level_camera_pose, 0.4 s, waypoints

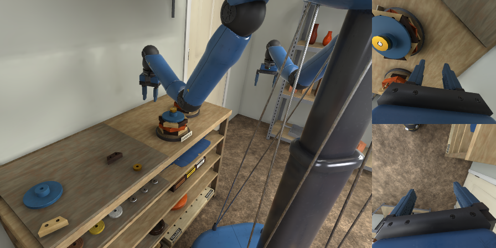R 503 424 1273, 0 100 0, -96 0 27, 94. L -160 442 1028, -5 100 6, -98 -6 17, 45. Base. Camera 613, 3 49 87, 100 -5 0
R626606568500600500404500527094 L460611507495600506402494517045 B500500500

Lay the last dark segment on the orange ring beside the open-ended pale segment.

L447620476498600502407497536045
